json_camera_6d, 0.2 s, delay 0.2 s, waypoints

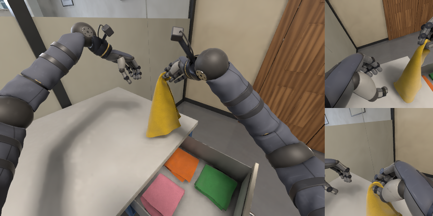R 14 -123 499, -64 30 71, 35 -70 62, 0, tips 18 42 122, 26 58 126, 4 57 125, -12 51 122, -28 53 109. L -123 -129 568, 35 86 37, -54 51 -67, 40, tips 14 -20 124, 21 -74 126, 4 -75 125, -12 -75 122, -28 -76 110. Base. Head 8 34. Camera 1303, 0 -83 -56
{"right": {"position": [0.014, -0.123, 0.499], "rotation": [-0.686, -0.641, -0.343, 0.350, -0.705, 0.617], "gripper": 0.000, "thumb": [0.018, 0.042, 0.122], "index": [0.026, 0.058, 0.126], "middle": [0.004, 0.057, 0.125], "ring": [-0.012, 0.051, 0.122], "little": [-0.028, 0.053, 0.109]}, "left": {"position": [-0.123, -0.129, 0.568], "rotation": [0.763, -0.034, -0.646, -0.544, 0.507, -0.669], "gripper": 0.040, "thumb": [0.014, -0.020, 0.124], "index": [0.021, -0.074, 0.126], "middle": [0.004, -0.075, 0.125], "ring": [-0.012, -0.075, 0.122], "little": [-0.028, -0.076, 0.110]}, "base": [0.000, 0.000, 0.000], "head": [0.138, 0.594]}

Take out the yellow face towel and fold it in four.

{"right": {"position": [0.014, -0.123, 0.499], "rotation": [-0.686, -0.641, -0.344, 0.350, -0.705, 0.617], "gripper": 0.000, "thumb": [0.019, 0.068, 0.110], "index": [0.020, 0.038, 0.118], "middle": [0.004, 0.049, 0.122], "ring": [-0.012, 0.051, 0.122], "little": [-0.028, 0.054, 0.109]}, "left": {"position": [-0.122, -0.129, 0.567], "rotation": [0.763, -0.034, -0.646, -0.544, 0.507, -0.669], "gripper": 0.039, "thumb": [0.015, -0.019, 0.124], "index": [0.021, -0.074, 0.125], "middle": [0.004, -0.075, 0.125], "ring": [-0.012, -0.075, 0.122], "little": [-0.028, -0.077, 0.109]}, "base": [0.000, 0.000, 0.001], "head": [0.150, 0.598]}
